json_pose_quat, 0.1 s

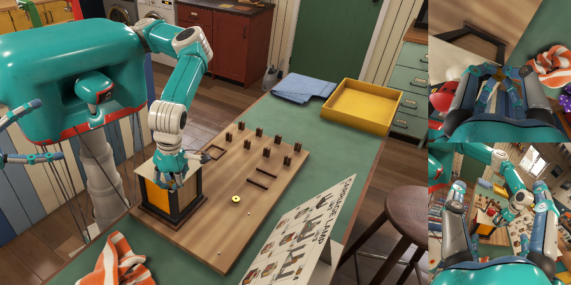R 417 -215 1273, -4 100 -7, 96 2 -26, 126, tips 0 -73 123, 72 0 123, 0 72 123, -72 0 123. L 516 15 1057, -7 2 -100, 99 -12 -7, 17, tips 0 14 122, 16 0 122, 0 -16 123, -15 0 123. Camera 1014 -299 1628, -59 54 -60, 67 74 2
{"right": {"position": [0.417, -0.215, 1.273], "rotation": [0.550, -0.572, -0.456, -0.403], "gripper": 0.126, "thumb": [0.000, -0.073, 0.123], "index": [0.072, 0.000, 0.123], "middle": [0.000, 0.072, 0.123], "ring": [-0.072, 0.000, 0.123]}, "left": {"position": [0.516, 0.015, 1.057], "rotation": [0.031, -0.748, -0.663, 0.020], "gripper": 0.017, "thumb": [0.000, 0.014, 0.122], "index": [0.016, 0.000, 0.122], "middle": [0.000, -0.016, 0.123], "ring": [-0.015, 0.000, 0.123]}}

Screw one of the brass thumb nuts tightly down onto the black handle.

{"right": {"position": [0.416, -0.215, 1.273], "rotation": [0.550, -0.572, -0.456, -0.404]}, "left": {"position": [0.516, 0.016, 1.061], "rotation": [0.031, -0.750, -0.660, 0.021], "gripper": 0.021, "thumb": [0.000, 0.017, 0.122], "index": [0.018, 0.000, 0.122], "middle": [0.000, -0.019, 0.123], "ring": [-0.017, 0.000, 0.123]}}
